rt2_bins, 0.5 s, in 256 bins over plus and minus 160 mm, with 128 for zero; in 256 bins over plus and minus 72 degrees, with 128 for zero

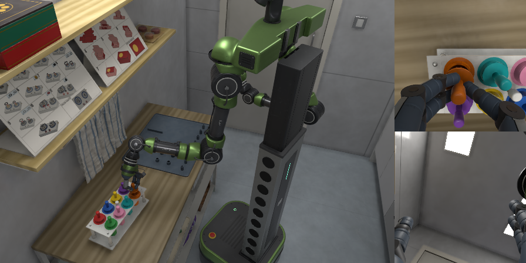R 303 -221 1352, 19 -1 98, -98 1 19, 126, tips 0 -75 146, 12 74 147, -12 74 147. L 367 529 928, -2 0 -100, -14 99 1, 3, tips 0 12 145, 12 -9 147, -12 -8 146. Base. Camera -518 1155 2122, 48 -61 -63, -78 -63 1

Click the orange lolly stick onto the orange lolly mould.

0 127 127 128 128 128 128 0 128 128 128 128 128 128 128 128 128 125 125 105 128 128 128 255 128 128 128 128 128 128 128 128 128 128 128 128
